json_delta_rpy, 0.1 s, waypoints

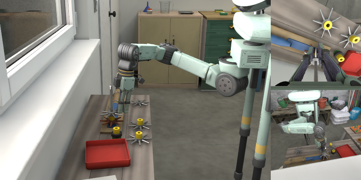R 699 132 85, 11 6 -99, -45 89 1, 13. Base. Camera 521 1411 644, 9 -93 -35, -100 -9 0

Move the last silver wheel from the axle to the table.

{"arm": {"position": {"x": 0.0, "y": 0.3, "z": -0.8}, "rotation": {"roll": 0.1, "pitch": -0.4, "yaw": -0.4}}, "base": {"forward": -0.4, "left": 0.6, "turn_left": 0.0}}
